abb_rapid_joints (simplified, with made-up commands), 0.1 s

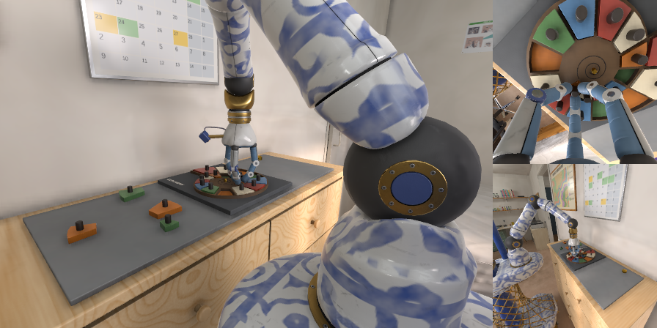R joints -15 35 -54 106 34 56 10, 456 -192 51, -1 0 -100, 44 -90 0, 12, tips 0 -14 147, 12 7 147, -12 7 147. Torso joints 536. Base. Camera 25 283 266, 63 -73 -27, -76 -65 2
MoveAbsJ [-14.9,35.4,-53.6,106.2,33.7,56.3,10.5], v10, fine, tool0;
g_MoveTo 12.0;
Set_thumb [0.0,-14.0,147.1];
Set_index [12.2,7.0,146.8];
Set_middle [-12.0,7.4,147.0];
Set_torso [535.6];
Set_base [0.0,0.0,0.0];

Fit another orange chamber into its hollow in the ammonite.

g_MoveTo 21.0;
Set_thumb [0.0,-18.5,147.1];
Set_index [15.3,8.8,146.8];
Set_middle [-16.5,9.5,147.0];
Set_base [0.0,-0.1,0.0];
